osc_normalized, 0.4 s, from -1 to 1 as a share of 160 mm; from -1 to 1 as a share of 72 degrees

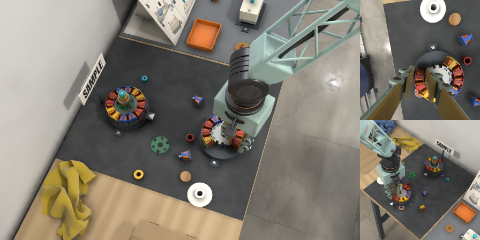R 785 174 72, 0 0 -100, 97 -26 0, 31. Camera 731 649 1131, 19 -41 -89, -94 -33 -5

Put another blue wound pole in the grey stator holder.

[0.002, -0.002, 0.058, 0.000, 0.000, 0.000, 0.66]
